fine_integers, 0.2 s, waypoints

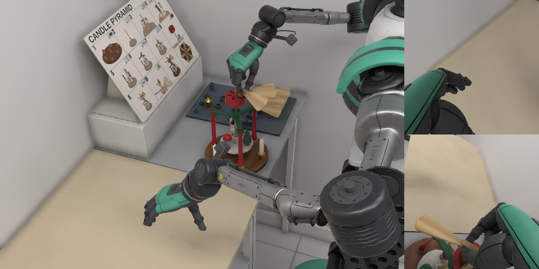R 395 -123 279, 4 3 -100, 54 84 5, 0, tips 15 37 124, 16 56 125, 7 45 63, -10 42 56, -22 42 51. L 406 359 227, -1 0 -100, -100 0 1, 96, tips 15 12 123, 21 -106 124, 4 -106 125, -13 -107 122, -28 -104 102. Base. Camera 45 1028 1075, 31 -72 -62, -93 -35 -6
39474,-12325,27892,8802,29823,673,0,1520,3658,12372,1607,5638,12480,680,4537,6288,-1009,4216,5614,-2190,4182,5089,40582,35874,22656,22160,-22158,-16,9600,1504,1197,12309,2110,-10565,12424,396,-10618,12530,-1255,-10691,12154,-2813,-10436,10223,0,0,0

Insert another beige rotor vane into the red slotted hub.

39731,-12442,26892,9301,29945,1042,0,1635,4954,11903,1803,4430,12011,677,4542,6285,-966,4101,5710,-2080,4004,5222,40602,35831,22658,22215,-22193,-5,9600,1502,1197,12309,2112,-10564,12424,396,-10617,12531,-1256,-10692,12153,-2814,-10435,10223,33,1,0
